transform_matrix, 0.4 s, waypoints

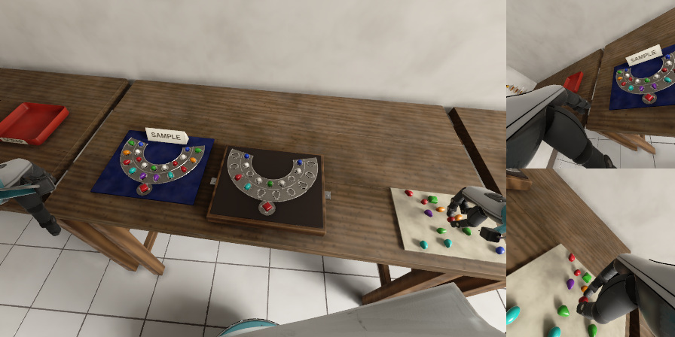R 274 -546 49, 1 -1 -100, 95 -31 2, 3, tips 15 33 124, 16 59 126, 7 44 72. L 412 302 200, 2 1 -100, -94 -34 -2, 96, tips 15 12 123, 21 -106 124, 4 -106 125. Base. Head -12 53. Camera 121 -16 593, 59 -13 -80, -21 -98 0
right matrix: 0.310 0.951 0.013 0.274 0.951 -0.310 -0.012 -0.546 -0.008 0.016 -1.000 0.049; gripper: 0.003; thumb: 0.015 0.033 0.124; index: 0.016 0.059 0.126; middle: 0.007 0.044 0.072
left matrix: 0.339 -0.941 0.017 0.412 -0.941 -0.339 0.009 0.302 -0.003 -0.019 -1.000 0.200; gripper: 0.096; thumb: 0.015 0.012 0.123; index: 0.021 -0.106 0.124; middle: 0.004 -0.106 0.125
base: 0.000 0.000 0.000
head: -0.211 0.925

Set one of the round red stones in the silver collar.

right matrix: 0.174 0.985 0.013 0.348 0.985 -0.174 -0.004 -0.418 -0.002 0.014 -1.000 0.075; gripper: 0.000; thumb: 0.015 0.035 0.124; index: 0.016 0.057 0.125
left matrix: 0.339 -0.941 0.017 0.412 -0.941 -0.339 0.009 0.302 -0.003 -0.019 -1.000 0.199
